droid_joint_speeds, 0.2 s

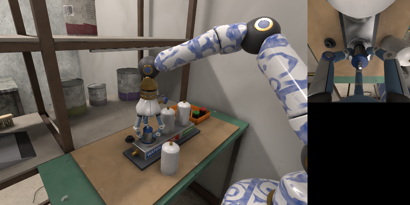R joints 33 44 61 96 -41 66 -108, 537 69 107, 0 1 -100, -84 54 0, 37, tips 0 -24 146, 25 15 146, -23 13 146. Torso joints 472. Base. Camera 151 445 460, 64 -67 -38, -72 -70 3

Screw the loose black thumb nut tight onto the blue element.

[0.05, -0.12, 0.11, -0.12, 0.14, 0.20, -0.10, 0.67, 0.000, -0.013, 0.000, -0.002, 0.000, 0.000, -0.006, 0.003, 0.000, 0.000, 0.000, 0.000, 0.00]
